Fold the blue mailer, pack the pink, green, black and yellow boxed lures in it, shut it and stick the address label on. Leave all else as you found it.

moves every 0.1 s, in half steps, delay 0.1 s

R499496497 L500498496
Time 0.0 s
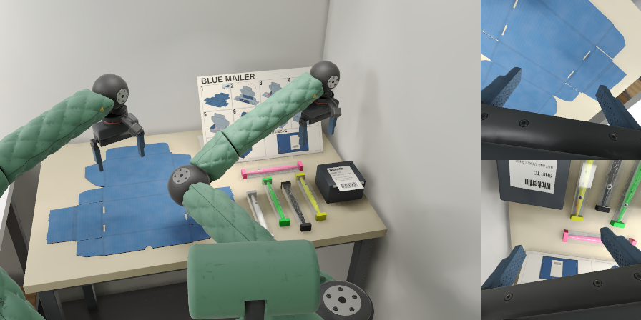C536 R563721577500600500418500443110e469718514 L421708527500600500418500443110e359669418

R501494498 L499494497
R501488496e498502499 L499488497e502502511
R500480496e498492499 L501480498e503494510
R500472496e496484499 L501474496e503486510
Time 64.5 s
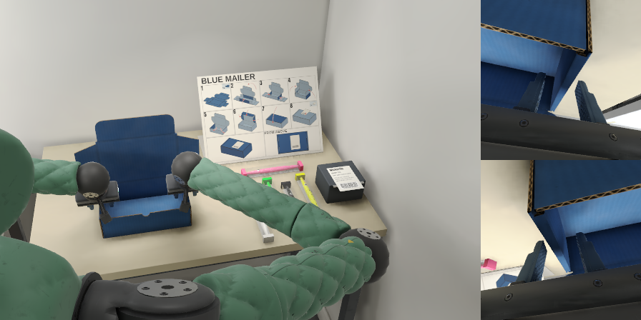C536 R462747540488585552403500478044e564696429 L402746525488585552403500477044e292667461

R499458491e500482511 L499462491
R509424486498500499500 L499428487500504500500
R547424489488500498500 L488414485503520499500e467454490
R586450498481500495500 L478424485503536497500e445452476
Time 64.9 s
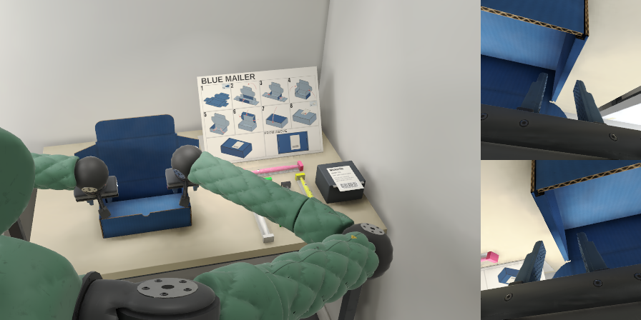C536 R464737538488586550403500477047e568689428 L402737524490585552402500480039e287660460

R613478505475500493500 L470446489506546496500e431464462
R628494511470500493500 L467462492506552496500
R627504513469502493500 L466472494505554498500
R629504513469502493500 L466472494506554496500
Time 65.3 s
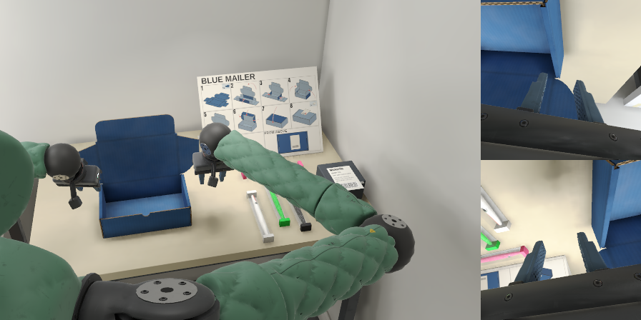C536 R489733540492594533403500478047e576681425 L396726522510583555401502515039e271653450

R631502510469502493500e504474506 L467470492506552496500e440474450
R627500508470500493500e500474511 L467470490504552495500e449468454
R614496508475500493500 L468470495503554497500e457468461
R596498505479502494500 L468472501505554498500e469468469
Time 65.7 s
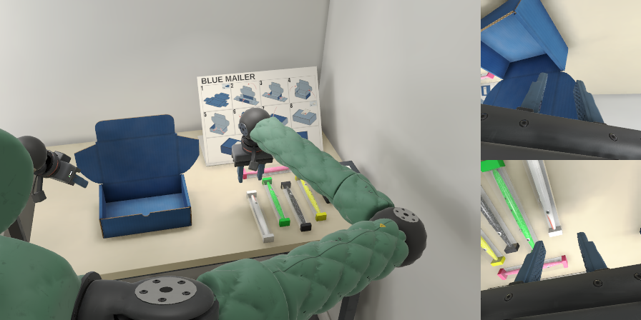C536 R517734543497599511402499478047e578675424 L389720521534580549415504553039e258646438

R566498505485502494500 L471474509506550496500
R542500503489500496500 L473476516504548495500
R522498499 L478478526503546497500
L482478538505544498500
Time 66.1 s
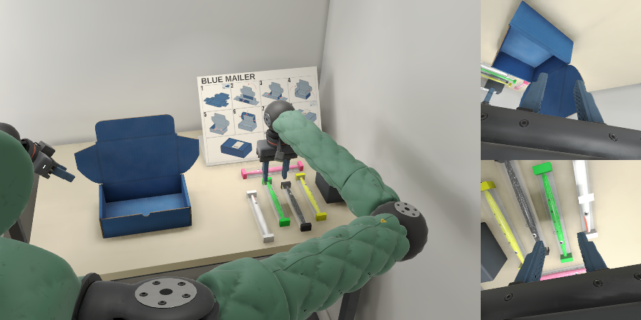C536 R530734544499600500402499479047e578673425 L383715524552577536440503580039e253640433

L486480544506544496500e515542516
L488482545506542496500e520558520
L489486541505534498500
L492490529503524499500
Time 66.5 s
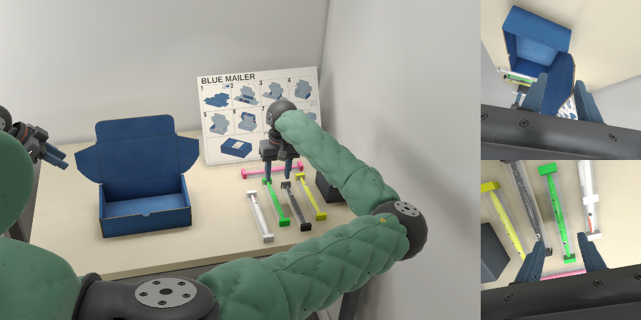C536 R531734544500600500402500479047e578673425 L380711534563575521468501595039e256648435

L494492517503516499500
hold
hold
hold
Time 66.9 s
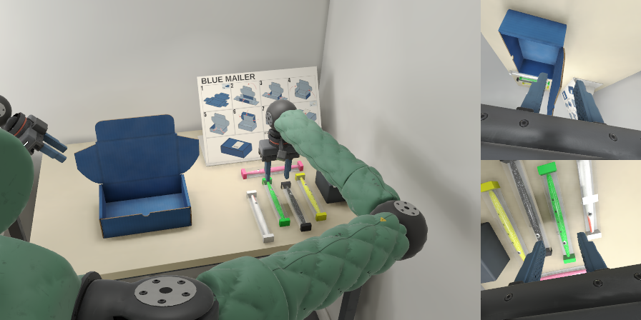C536 R530734544500600500402500479047e578673425 L379710537565574515477500597039e257650437

hold
hold
hold
R499494497 L501496498
R500494496 L500494496
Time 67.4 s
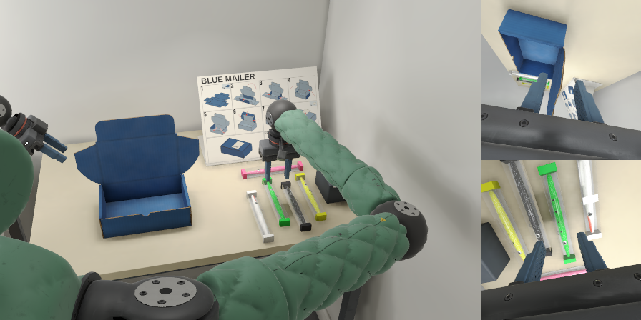C536 R530734544500600500402500479047e578673425 L379710537565574515477500597039e257650437

hold
hold
hold
R499536497
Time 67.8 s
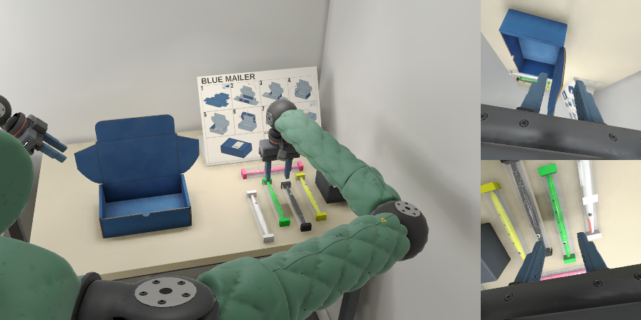C536 R531734543500600500402500479047e578673425 L379710537565574516477500597039e257650437

R499574497
R499584497
R499568497
R500558496
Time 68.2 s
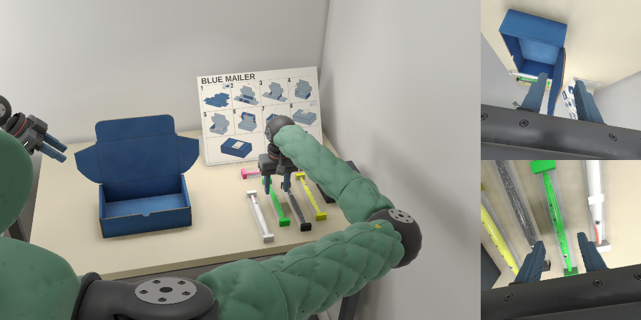C536 R530750543500600500402500479047e576680425 L379710537565574515477500597039e257650437

R499548497e477520517
R499528497
hold
hold
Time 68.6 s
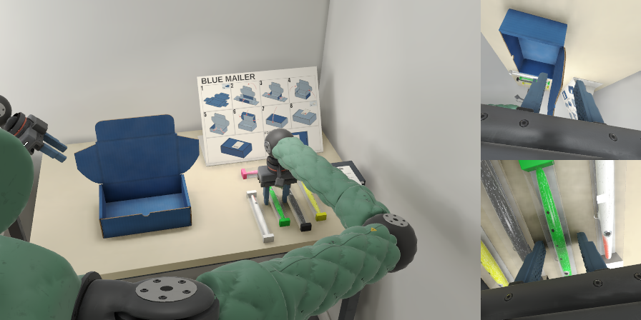C536 R530757543500600500402500479047e575682425 L379710537565574516477500597039e257649437

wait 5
R499494497500498500480
hold
hold
hold
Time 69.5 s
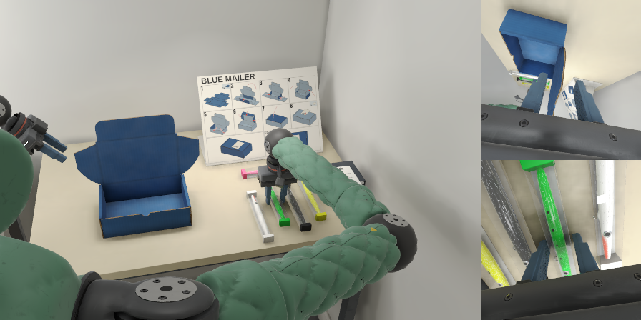C536 R530757543500600500402500478030e575682425 L379710537565574516477500597039e257649437

R501498498500502500496
hold
R499476497
R499438497
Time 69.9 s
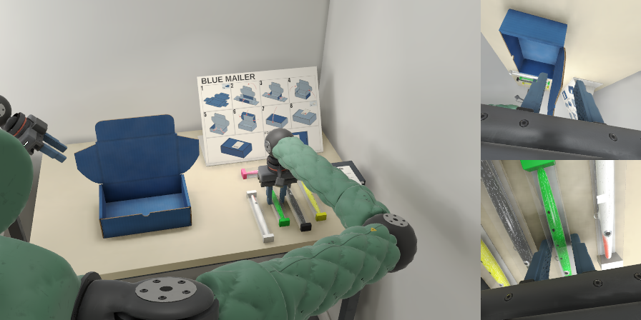C536 R530756543500600500402500479029e575681425 L379710537565574516477500597039e257650437

R497408497500498500500
R495398496
R473414488500488500500
R438438473500472500500e491482518
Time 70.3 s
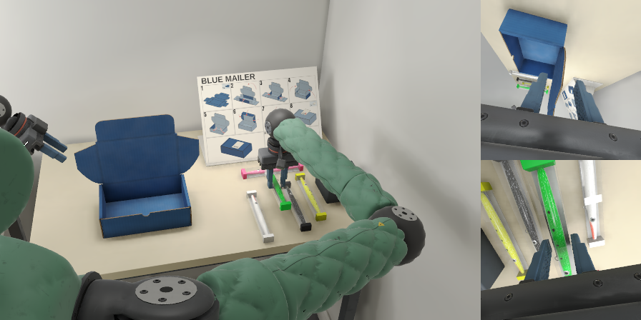C536 R528737542500600500403500475029e578675424 L379710537565574516477500597039e257649436

R406458461500458500500
R393480454500452500500
R388492452500450500500
R384494451500448500500e469510531
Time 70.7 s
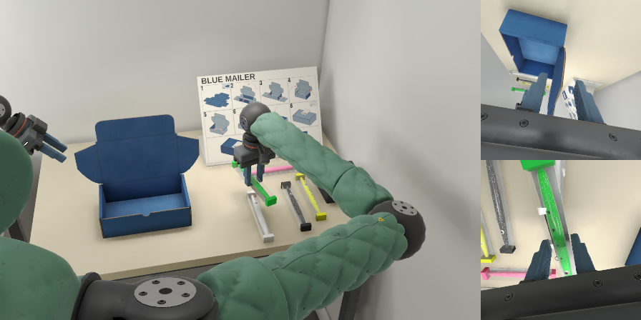C536 R506732533500600500418501443029e576674426 L379710537565574516477500597039e257650437

R386494456500450500500e463508537
R384496462497448501500e454512545
R384498474497448501500e445514552
R383500487500446500500e434516559 L501498498
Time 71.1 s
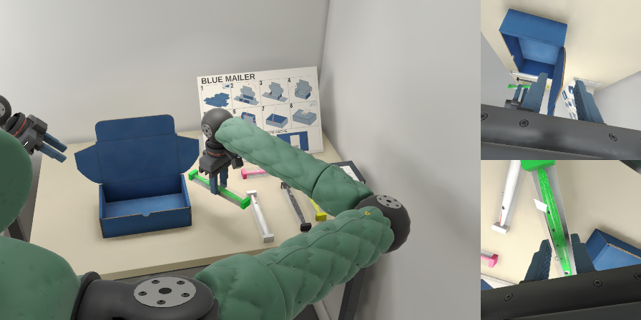C536 R481732525500600500446500416029e569675434 L379710537565574516477500597039e257650437

R385502500500446500500e423516563
R384504513500446500500e412510570
R386504520502448501500e409508569
R387502523502448501500e406508564
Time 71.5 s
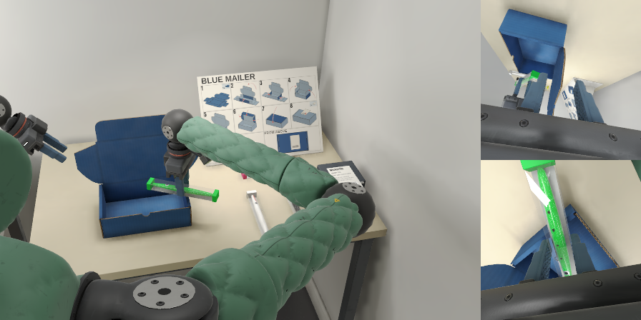C536 R456733528501600500483500401029e553677447 L379710537565574515477500597039e257650437

R392504520499450502500e406506559
R408502519499456502500
R433500514502468501500
R454500509502478501500
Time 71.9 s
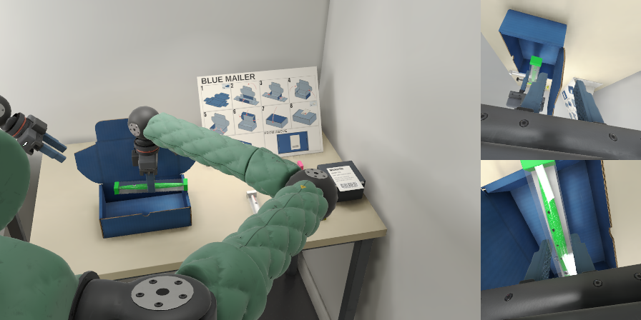C536 R435734533500600500516500401029e537677457 L379710537565574515477500597039e257649437

R475500504502486501500
R489498500
hold
hold
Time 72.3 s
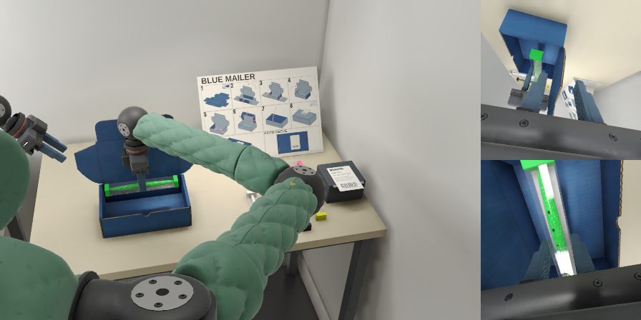C536 R432735533500600500522500402029e534677458 L379710537565574516477500597039e257649437

hold
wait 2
R503498497
hold
hold
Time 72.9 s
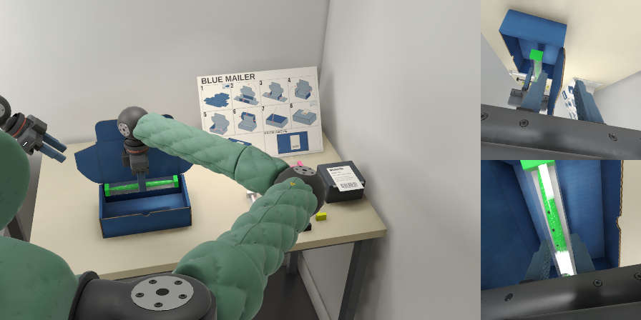C536 R432735533500600500522500402029e535677458 L379710537565574516477500597039e257649437

R503496497
hold
R503502499
R503532499
R503566497
